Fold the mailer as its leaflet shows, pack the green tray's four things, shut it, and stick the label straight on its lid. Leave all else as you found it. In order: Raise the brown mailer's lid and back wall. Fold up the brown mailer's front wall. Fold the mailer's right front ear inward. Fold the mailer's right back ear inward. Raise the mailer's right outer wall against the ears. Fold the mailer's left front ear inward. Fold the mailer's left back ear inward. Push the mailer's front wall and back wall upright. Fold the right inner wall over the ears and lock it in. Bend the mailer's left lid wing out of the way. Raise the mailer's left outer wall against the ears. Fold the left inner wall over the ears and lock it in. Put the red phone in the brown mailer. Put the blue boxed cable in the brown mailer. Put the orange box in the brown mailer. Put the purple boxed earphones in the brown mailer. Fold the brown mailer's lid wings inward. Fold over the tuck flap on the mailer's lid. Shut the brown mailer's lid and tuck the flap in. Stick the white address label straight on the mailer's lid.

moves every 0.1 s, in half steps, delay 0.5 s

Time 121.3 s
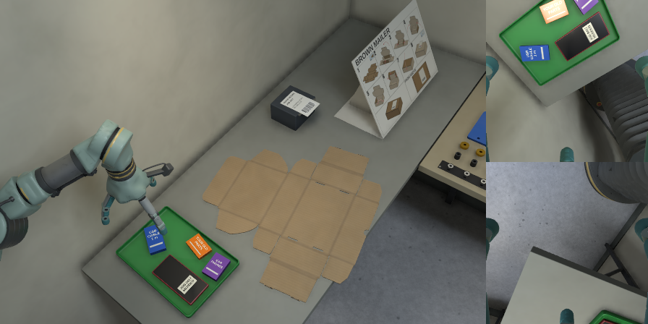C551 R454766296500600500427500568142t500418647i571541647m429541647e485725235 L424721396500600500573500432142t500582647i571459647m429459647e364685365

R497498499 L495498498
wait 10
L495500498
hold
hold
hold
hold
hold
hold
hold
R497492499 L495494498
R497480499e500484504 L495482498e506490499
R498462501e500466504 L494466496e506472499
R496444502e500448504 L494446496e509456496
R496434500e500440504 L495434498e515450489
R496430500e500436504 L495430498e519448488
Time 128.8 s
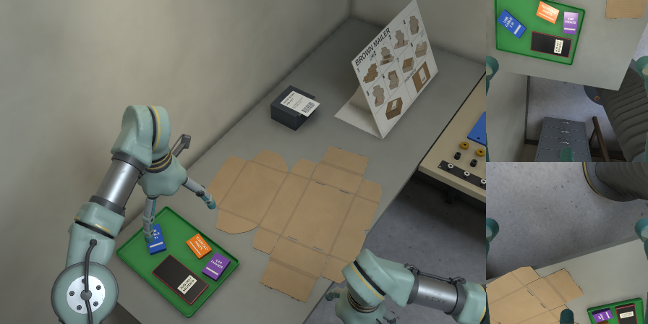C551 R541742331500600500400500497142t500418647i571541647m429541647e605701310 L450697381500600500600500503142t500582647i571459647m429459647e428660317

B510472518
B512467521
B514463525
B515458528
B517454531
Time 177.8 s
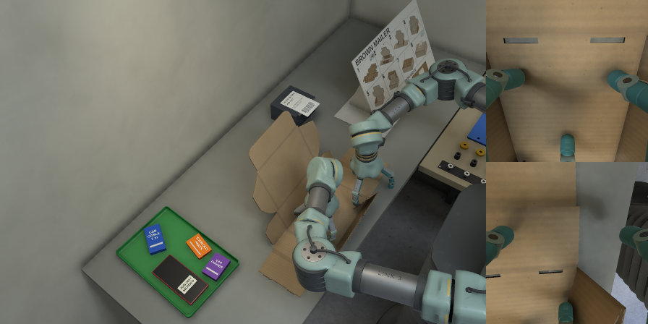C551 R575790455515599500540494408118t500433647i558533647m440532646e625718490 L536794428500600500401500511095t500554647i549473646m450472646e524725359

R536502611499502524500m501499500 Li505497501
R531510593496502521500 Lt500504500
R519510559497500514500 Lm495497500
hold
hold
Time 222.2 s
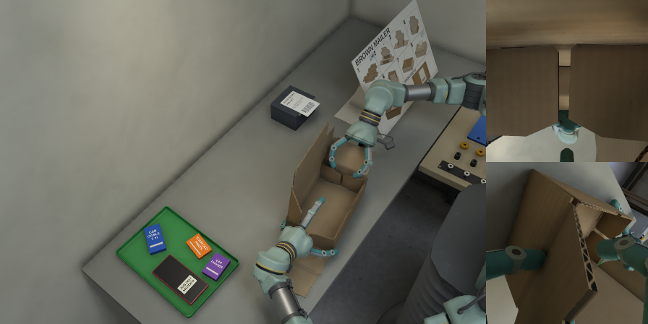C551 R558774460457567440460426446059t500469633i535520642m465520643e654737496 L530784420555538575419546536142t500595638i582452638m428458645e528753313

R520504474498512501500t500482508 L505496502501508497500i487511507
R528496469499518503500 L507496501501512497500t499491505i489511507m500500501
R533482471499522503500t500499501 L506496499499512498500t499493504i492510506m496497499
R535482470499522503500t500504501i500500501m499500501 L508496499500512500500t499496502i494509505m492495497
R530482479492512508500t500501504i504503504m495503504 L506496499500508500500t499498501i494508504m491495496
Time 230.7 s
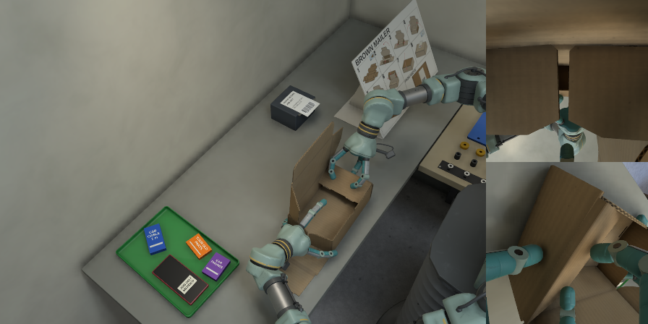C551 R558781456465582455449443436057t500465639i529518642m466520646e648731497 L531784420561538569423546543142t500594639i582451638m432461648e527752317

R502524499542500467500m501498500 Lt500495503i493506505m504502502
R505524502541500468500t500502499i499499499m502498499 Li494506504m502501501
R507522506535500474500t500503499i498498499m504497499
R508520509524500481500t500503498i497497499m505496499 Lt500496502m499499500
R512518512t500503498i496497498m505496499 Lt500497502i496505503m498499499
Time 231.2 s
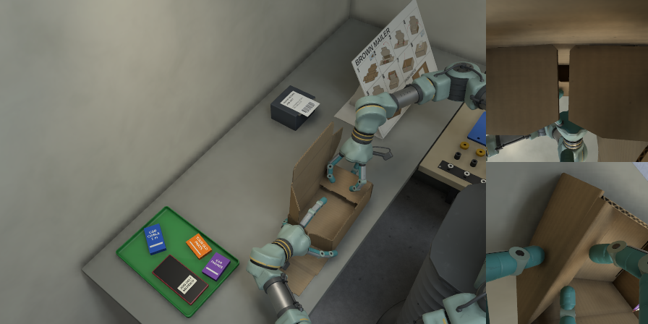C551 R558783455479594473442465427054t500467638i528517641m466520646e637724495 L531784421562537569423546543142t500594639i583451638m428458645e527752317

R512516512t500503498i496497498m505496499 L504496500500498500500t500498501i498503502m499499500
R511514511i496497498m505496499 L505494502498492501500t500499500i500501500m501501500
R508514509t500500499i498498499m502497499 L502490499498488501500t500501499i501499499m500500501
R507512506t500502499i496497498m506495498 L493488490t500503498i503499498m499499500
R505510502i496497498 L486486478500494500500t500505497i504498497m497498499
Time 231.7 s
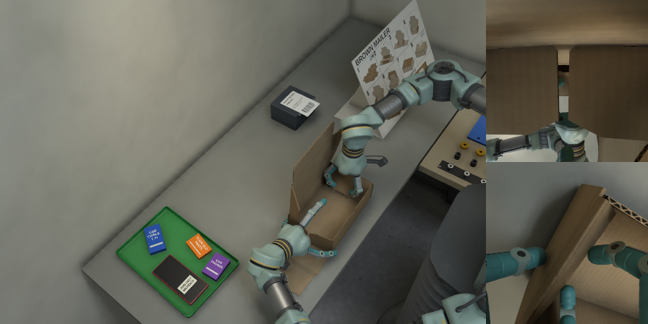C551 R558788456498600497438497422049t500470637i527516640m469519645e622717489 L531784420562537569423546544142t500594639i582451639m431460647e527752317

R504508500t500503499 L478482468t500508494i508496494m490494493
R504508500t500505496i494496491m507494493 L479470466495500504500t500512489i512494491m479488484
R504508500t500507494i495496491 L486450467484500513500t500508493i509496494
Ri496496492m505494493 L498436470473498522500t500486510i492506506m505503503
Rm503495496 L509434475468494527500t500489509i489507508m511507508
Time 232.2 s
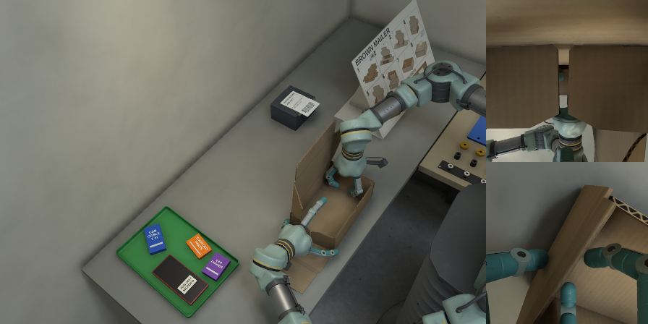C551 R560791458500600500438500422042t500472635i523514638m474517644e622718488 L531783420559538572421547540142t500595639i583451638m429459647e527752315

R504500498i499498498 L519442479469490529500t500488510m509505507
Rt500516497i491493496m508492488 L525452483471488530500t500488507i492505505m508504505
L533460486473486529500t500489507i489506508m504502503
L539466490473486529500t500491505m504503503
Rm501495497 L547472493470482528500t500499500i492505506m504503502
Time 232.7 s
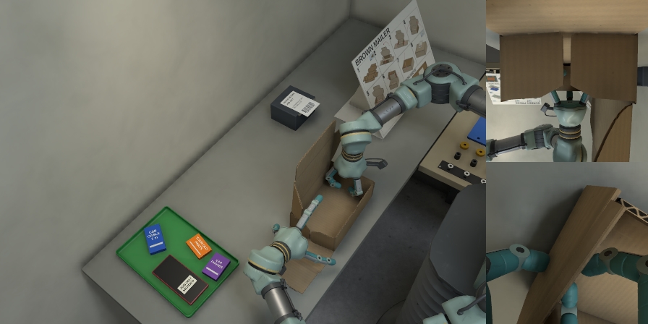C551 R560793458500600500438500422032t500474631i517512630m479515639e622719488 L527777414556545570418545536142t500604632i593446631m412449635e525745309

L559478501463472526500t500499500i497502502m504502502
L572482506459464526500i497502502
L582486513455456528500t500499501
L584490519456454530500i497502502m504502502
Rm501496498 L583494526454452530500t500495502i491505504m509506504
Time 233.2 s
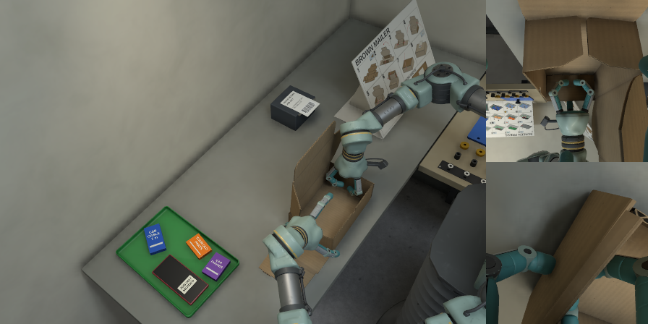C551 R560793458500600500438500422022t500480632i513512630m485512629e622719488 L532769410539568562408533521142t500584646i576456643m426457644e521732304

L574500536463464531500t500499500i499500500m499500500
L562508548478490531500i502499499e514450655
L548518558492516532500m495497498
L538524564500532530500t500501500
L533528567502534525500
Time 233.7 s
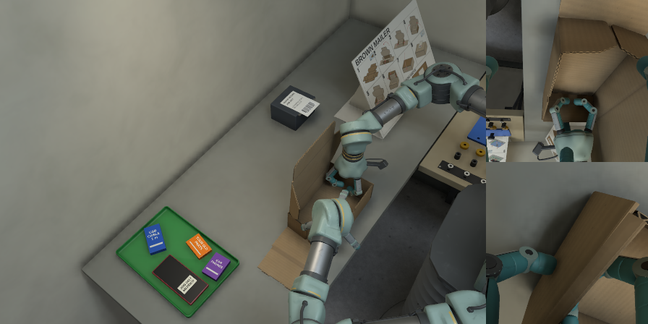C551 R560793458500600500438500422021t500481632i512512630m485512629e622719488 L544766411512588546402518492142t500583646i571459646m430459647e516721318

L530530561503524516500
L527532554
L526532546
L523526534
L516516522
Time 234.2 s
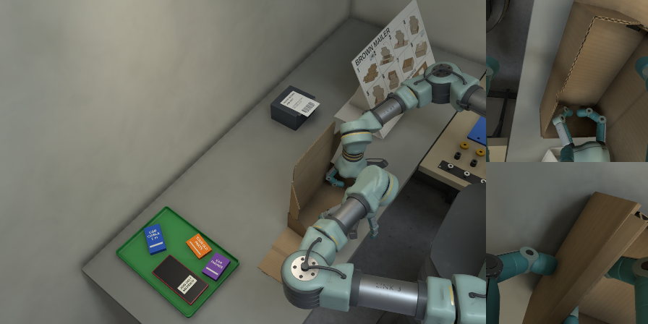C551 R560793458500600499438500422021t500481632i512512630m485513629e622719488 L555768419491594532402497482142t500582646i570459647m430460647e518713347

hold
hold
hold
hold
hold
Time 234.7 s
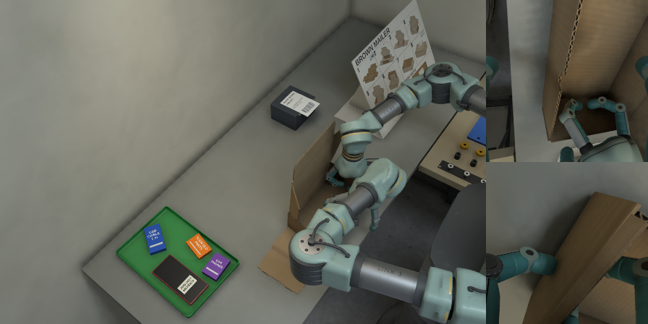C551 R560793458500600499438500422021t500482632i512512630m485513629e622719488 L561775431486593534401487495142t500582646i571459647m429459647e522716359

hold
L499496494
hold
hold
hold
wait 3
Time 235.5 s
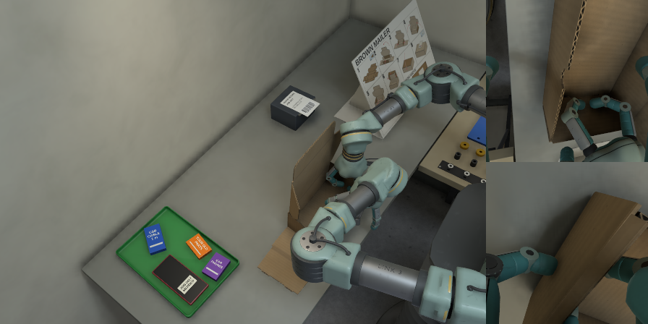C551 R560793458500600499438500422021t500482632i512512630m485513629e622719488 L562777433487593535401488495142t500582646i571459647m429459647e523717360

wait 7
L506504504t500494500i496503500m504502500
L508510509501500502500
L508518509t500495500i496502500
L504520505t500499500i499500500m499500500
L501522497t500493502i490506503m510506503
L497524493t500499500i498501500m502501500
L495524489t500493502i490506503m511506503
L492532486t500499501i496502501m508504502
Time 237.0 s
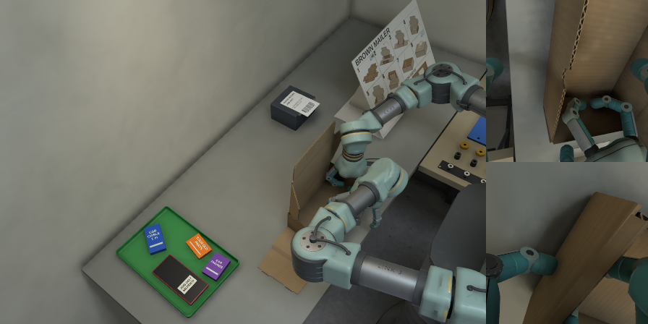C551 R560793458500600499438500422021t500482632i512512630m485512629e622719488 L562777433486593535401487495138t500577647i567462647m433461647e523717361

L492534486t500497501i495503501m511505503
L492538486i498501500
L493536488
L493536490t500505498i508495497m511503503
L494534492m515504505
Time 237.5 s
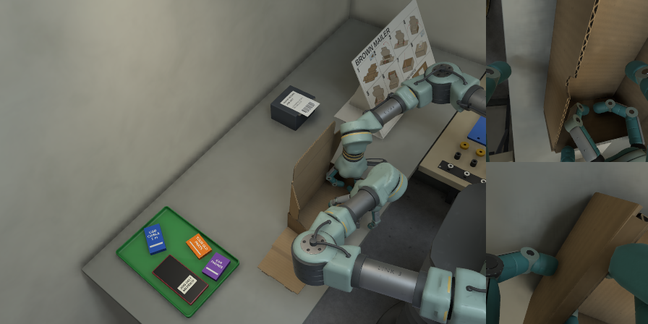C551 R560793458500600500438500422020t500482632i512512630m485512629e622719488 L562781433487592537401487495130t500571648i560466649m430462646e524720360

L495532493m520506507
Lm526509509
L498524496m530511511
Ri498496498 Lm534512511
Lm538513511
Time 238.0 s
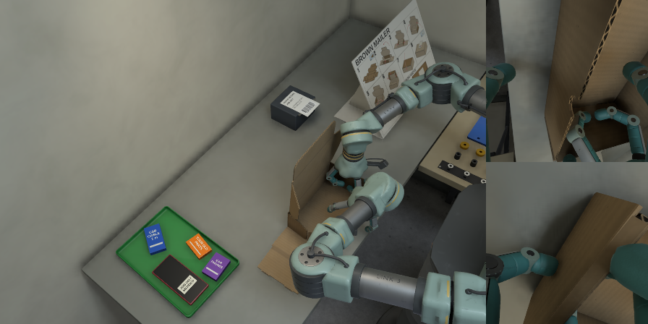C551 R560793458500600500438500422018t500482632i511511629m485511629e622719488 L561784432488591540401489495138t500572648i560466648m420458640e522724356

Lm541515511
Lm544515511
R497502497t500509495i495494496m503497498 L499528494m546516510
R496506500i495494495m504497497 L499532492m548517510
R496510500t500512495i493493495m506495497 L497538488m550518509
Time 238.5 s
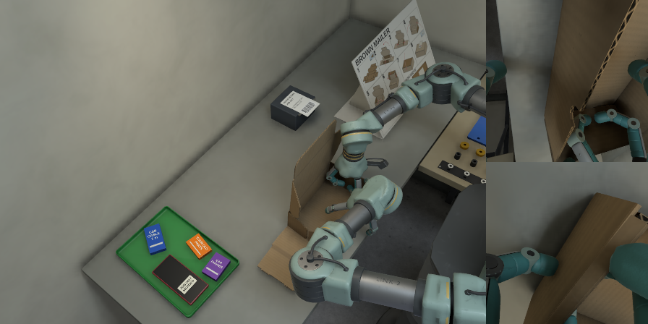C551 R560793459500600500438500422017t500483631i511510629m485510628e622719488 L561785432489590542401490495142t500575647i564463646m418457639e522726354

R495514498m505496498 L495542487m553519508
R495514498i495494497m503497499 L495544487m554519508
R494514496 L495544487m555519507
L495544487m556520507
Ri498496499 Lm557520507
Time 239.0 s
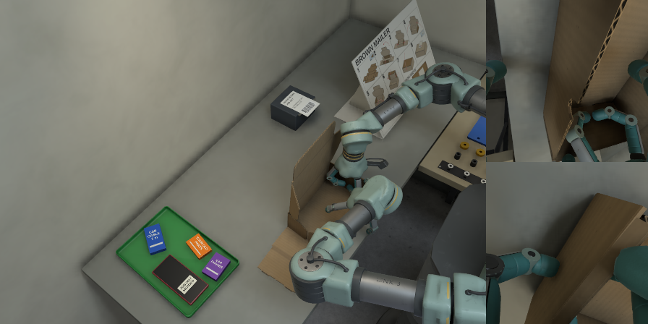C551 R561793459500600500438500422014t500484630i509509628m487509627e622720488 L561784432489590543401490495142t500575647i564463646m422458641e522726354

Rm501497499 Lm558520507
Lm558519507
hold
hold
Rt500509495 L498544490m558519507
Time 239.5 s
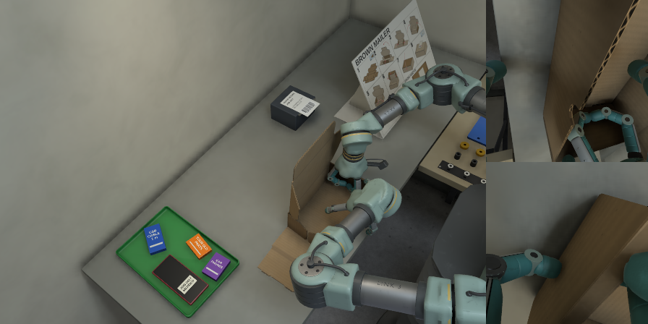C551 R561794459500600500437500422008t500486630i506507627m490508627e622720488 L561785432490589545401491495142t500575647i564463646m421457641e522728352

Ri499496499 L501546493
L505548496m559519506
L506550499m559518506
L507550501
L506550499
